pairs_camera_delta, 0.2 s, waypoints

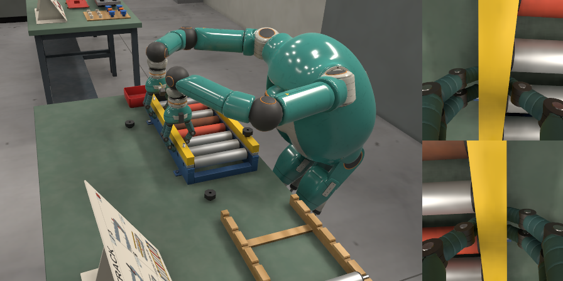R -195 -104 1574, -3 86 51, -93 16 -33, 20, tips 0 -18 146, 12 19 147, -12 18 147. L -108 14 1384, -3 86 51, 93 -16 32, 20, tips 0 19 146, 12 -19 147, -12 -18 147. Base. Camera 796, 3 -86 -51

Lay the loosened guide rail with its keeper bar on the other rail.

R: position x=+0 y=+0 z=+0 grip=-16 thumb thumb_x=+0 thumb_y=+10 thumb_z=-4 index index_x=+0 index_y=-7 index_z=-2 middle middle_x=+0 middle_y=-7 middle_z=-2 | L: position x=+0 y=+0 z=+0 rotation rx=-0.1 ry=+0.0 rz=-0.1 grip=-17 thumb thumb_x=+0 thumb_y=-10 thumb_z=-4 index index_x=+0 index_y=+7 index_z=-2 middle middle_x=+0 middle_y=+7 middle_z=-2 | base forward=+0 left=+0 turn_left=+0.0
